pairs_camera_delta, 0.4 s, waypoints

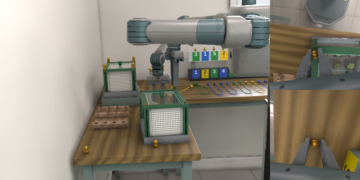R 142 73 1941, 5 97 26, -100 4 2, 32. L 197 -33 1616, 5 97 25, 25 23 -94, 17. Base. Camera 586, -5 -97 -25

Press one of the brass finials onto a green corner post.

R: position x=+1 y=+6 z=+2 rotation rx=+0.1 ry=+0.1 rz=+0.2 | L: position x=+3 y=+26 z=+6 rotation rx=+0.2 ry=+0.0 rz=+0.1 grip=-17 | base forward=+0 left=+0 turn_left=+0.0
